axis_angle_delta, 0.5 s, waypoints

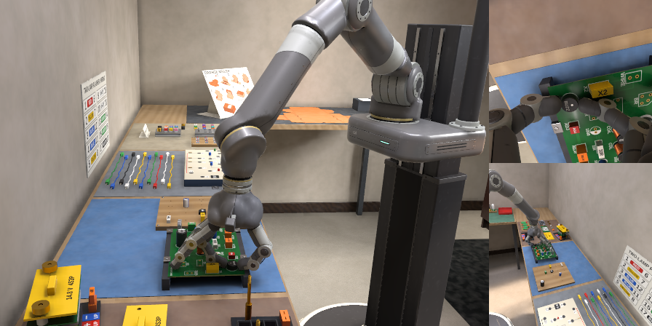R 662 199 23, 3 -2 -100, 82 -57 4, 21, tips 0 -24 158, 30 115 164, 0 20 161, -30 116 164. Base. Camera 1043 994 518, -43 -85 -29, -90 44 3

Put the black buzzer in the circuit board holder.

position: 0.0 0.0 0.1; gripper: 2.8; thumb: 0.0 -0.5 0.0; index: 0.0 0.1 0.0; middle: 0.0 0.4 0.0; ring: 0.0 0.0 0.0
base: 0.0 0.0 0.0
